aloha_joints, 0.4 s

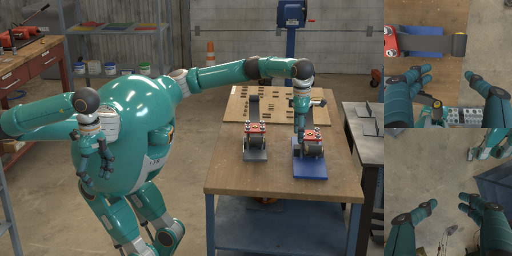R joints 115 136 -63 122 121 -108 -71, 267 -460 233, 0 0 -100, 0 100 0, 40, tips 0 -29 145, 12 28 146, -12 28 146. L joints 125 48 -74 58 -82 103 -29, 634 160 195, 1 0 -100, 38 -93 0, 63, tips 0 41 146, 12 -39 147, -12 -39 147. Torso joints 385. Base. Camera 1116 -1247 886, -50 76 -41, 84 54 -4
[2.189, 0.842, -1.292, 1.010, -1.423, 1.794, -0.510, 0.50, 0.000, 0.041, 0.146, 0.012, -0.039, 0.147, -0.012, -0.039, 0.147, 2.005, 2.369, -1.107, 2.134, 2.109, -1.877, -1.232, 0.32, 0.000, -0.029, 0.145, 0.012, 0.028, 0.146, -0.012, 0.028, 0.146, 0.385, 0.000, 0.000, 0.000]

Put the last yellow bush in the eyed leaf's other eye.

[2.335, 0.981, -1.372, 1.229, -1.259, 1.839, -0.380, 0.56, 0.000, 0.045, 0.145, 0.012, -0.043, 0.147, -0.012, -0.043, 0.147, 2.005, 2.368, -1.106, 2.132, 2.108, -1.878, -1.232, 0.32, 0.000, -0.029, 0.145, 0.012, 0.028, 0.146, -0.012, 0.027, 0.146, 0.385, 0.000, 0.000, 0.000]
